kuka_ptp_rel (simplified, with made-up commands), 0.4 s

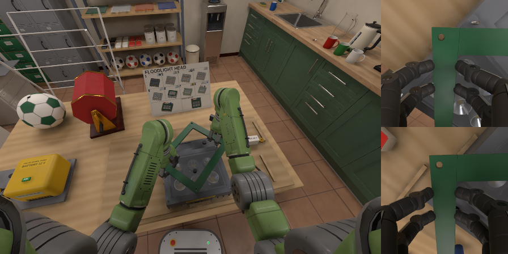R joints -8 -1 66 49 121 147 -15, 539 -129 156, 1 0 -100, -82 58 -1, 25, tips 19 -21 145, 18 21 145, -18 21 145, -18 -21 145. L joints -18 -45 89 70 117 151 -80, 385 100 156, 0 0 -100, 81 -58 0, 25, tips 19 21 145, 18 -21 145, -18 -20 145, -18 21 145. Torso joints 805. Base. Head 0 52. Camera 110 0 785, 62 0 -79, 0 -100 0

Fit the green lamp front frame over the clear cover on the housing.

R: PTP_REL {A1 1.11, A2 -16.08, A3 8.38, A4 9.40, A5 -3.28, A6 4.03, A7 9.36}
R: GRIP(10.4)
L: PTP_REL {A1 2.67, A2 1.73, A3 -1.85, A4 0.02, A5 -0.21, A6 0.36, A7 -17.03}
L: GRIP(10.3)
SET_torso({t1 4.7})
